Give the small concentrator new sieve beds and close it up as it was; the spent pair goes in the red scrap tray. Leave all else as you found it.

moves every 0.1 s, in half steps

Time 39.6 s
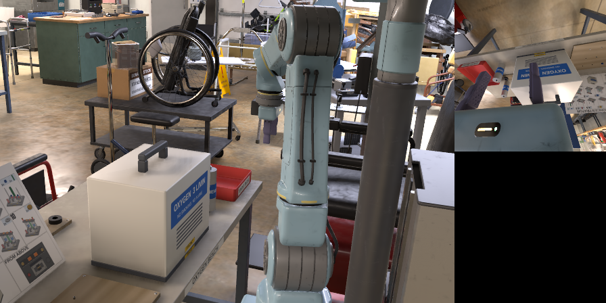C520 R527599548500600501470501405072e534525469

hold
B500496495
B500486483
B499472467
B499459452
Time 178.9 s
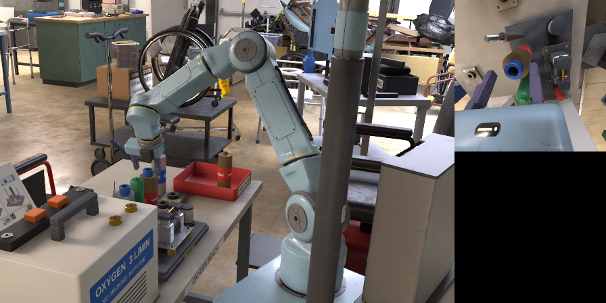C520 R453637586511594532594500467060e515546554

R498538501
R500534500
R498524501
R494512502
hold
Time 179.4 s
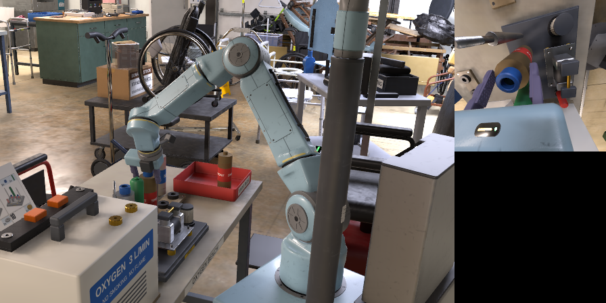C520 R452644586511594532594500467060e512550556

hold
R500500500
hold
R500500500500500500460
R500500500500500500460
R500500500500500500460
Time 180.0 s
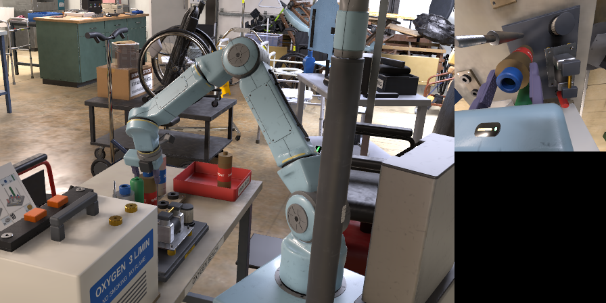C520 R452644586511594532594500467050e511550556

R500500500500500500460
R500500500500500500490
R500500500500500500490
R500498500500500500490
R500488500
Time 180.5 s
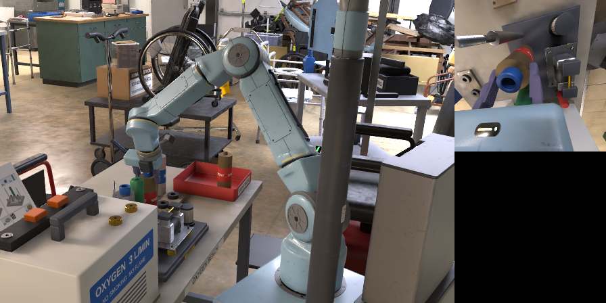C520 R452644586512594532594500467049e511550556

R500476500
R502456499
R505436496
R514416489
R524404482
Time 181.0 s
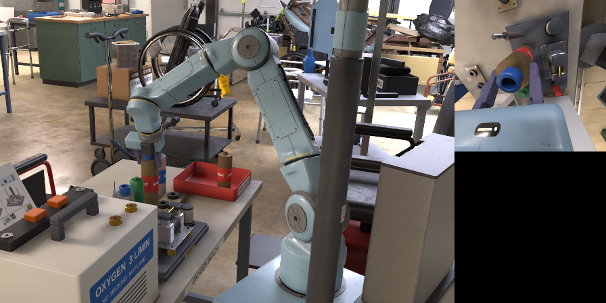C520 R454628585512594532594500467049e517544551

R536402481
R544410485e557458455
R544430502e549468469
R540454523
R532480553
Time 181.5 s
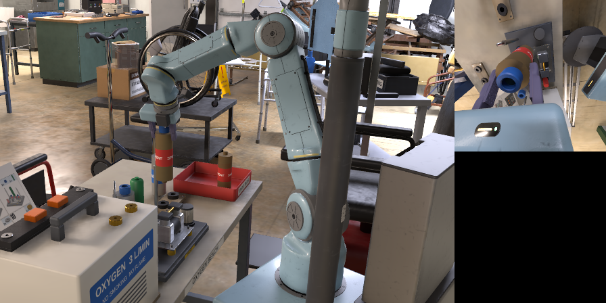C520 R465610586511594532594500467049e529534541

R529498576
R524516592
R519528598
R517532600
R520534600
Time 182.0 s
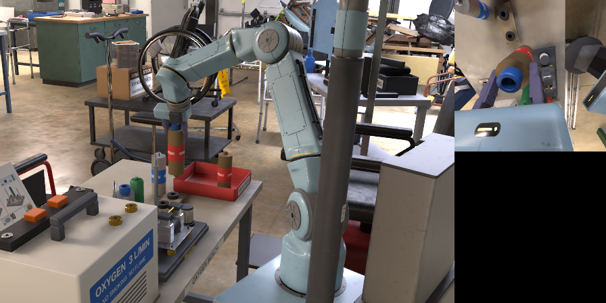C520 R471616611512594532594500467049e530539552

R523532598
R527530597
R531526599
R531526599e510546560
R530524600
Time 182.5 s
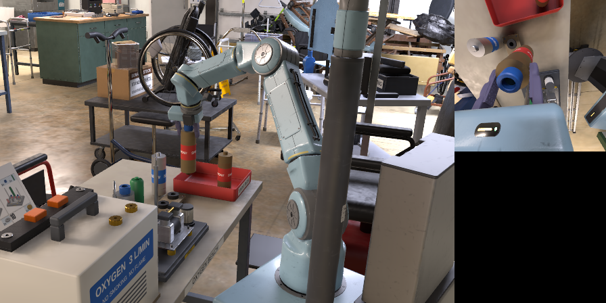C520 R479624638512594532594499467049e531551568

R530524600
R526528595
R527536592
R524550589
R521564579
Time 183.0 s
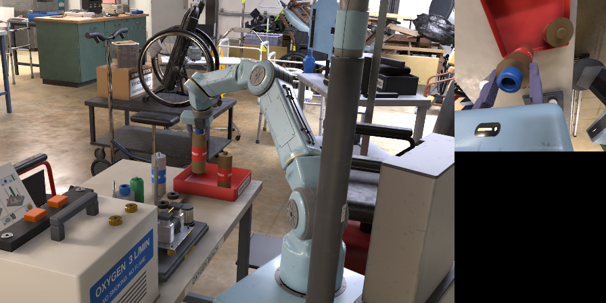C520 R487635664512594532594499467049e530568583

R515574556501498502500
R510576537
R504562519
R499540506
R499522498
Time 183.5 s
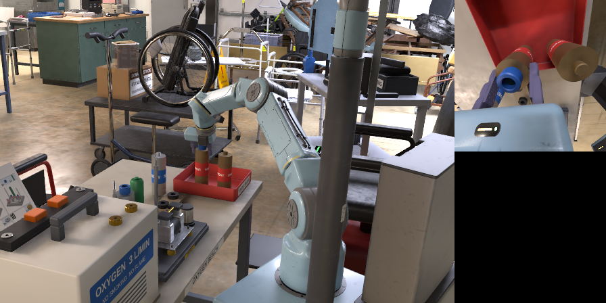C520 R489652671512594532595500467049e529581591

R499514498
hold
R499502498
hold
hold
R500498500500500500500
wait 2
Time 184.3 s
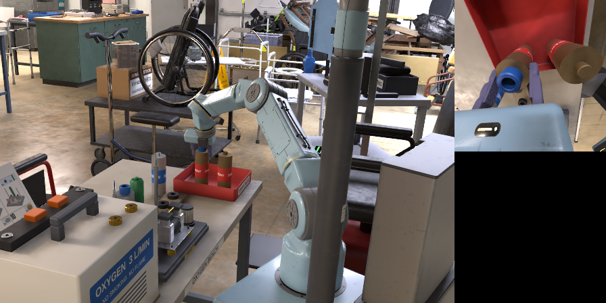C520 R489653671512594533595500467049e528581591

hold
R500500500500500500510
R500500500500500500508
hold
hold
R500498500
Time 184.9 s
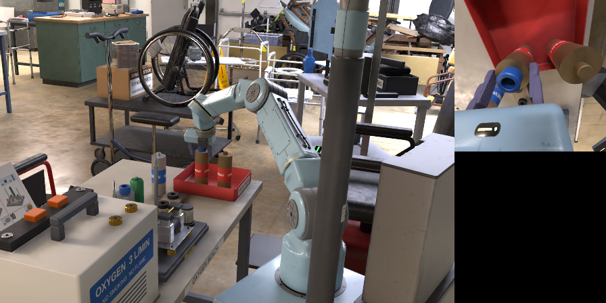C520 R489653671512594533595500467057e528581591

R503492500
R504484499498500501500
R503470498
R497468500
R487482502
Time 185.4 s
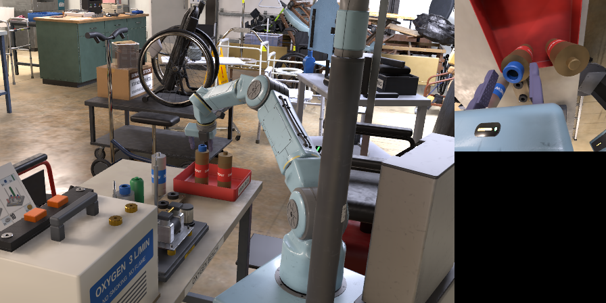C520 R489647671511594532595500467057e529579590

R482498506
R486504505
R492502503
hold
hold
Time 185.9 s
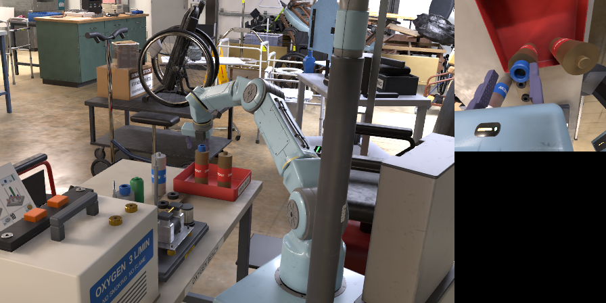C520 R486647672511594532595500467057e526581590

hold
R500500500500500500467
hold
hold
hold
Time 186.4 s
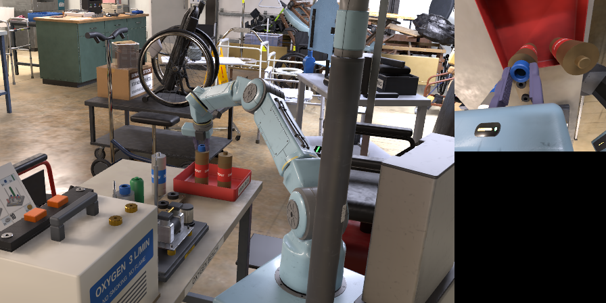C520 R486647672511594532595500467029e526581590

hold
hold
R500496500500500500494
R500488500
R497480500
